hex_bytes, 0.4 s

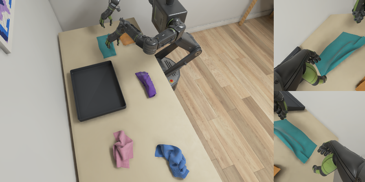R -263 966 1288, -2 100 -6, -88 -5 -47, 49, tips 15 15 124, 21 79 125, 4 79 125, -13 79 122, -27 81 109. L -190 976 1052, 0 100 1, 99 0 13, 56, tips 15 -11 124, 21 -82 126, 4 -82 125, -12 -82 122, -28 -85 109. Base. Camera 1835, 0 85 52, 100 0 0

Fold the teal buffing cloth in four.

5FB8757A177A7FA55B7BA7FD7F08008008008008008008007FF8107FF8008008008AF6C37E08307EEB665A47FF80E8008017D88007FF7D98007FF7DA80080C7D9800800800800
